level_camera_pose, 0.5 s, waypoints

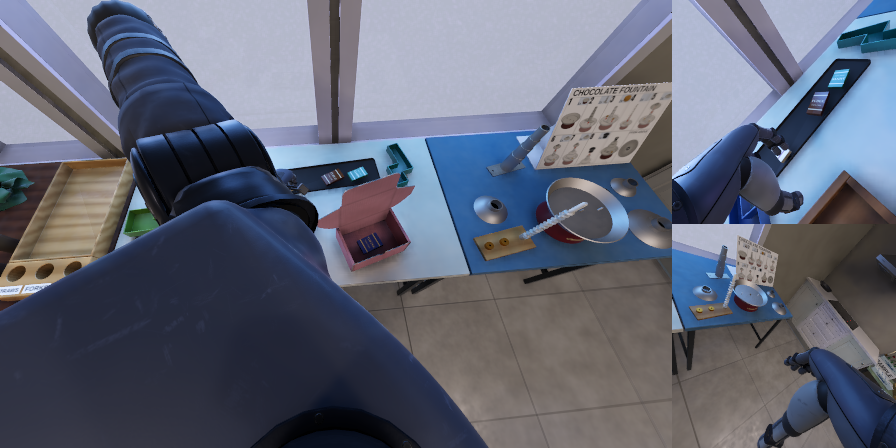R 525 382 -222, 0 100 0, 81 0 59, 96, tips 15 -12 123, 21 106 124, 4 106 125, -13 107 122, -28 104 102. L -157 675 441, 0 100 0, -14 0 -99, 61, tips 15 -9 125, 23 -85 125, 6 -85 125, -10 -40 66, -22 -39 60. Base. Head 54 64. Camera 806, 0 90 44, 100 0 0
R631596195500600500581500559096t500500500i500500500m500500500r500500500l500500500 L461669360500600500486500401061t500500500i500500500m500500500r500500500l500500500 B500500500 E500500

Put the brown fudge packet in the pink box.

L494683397500600500545500411061l500501500
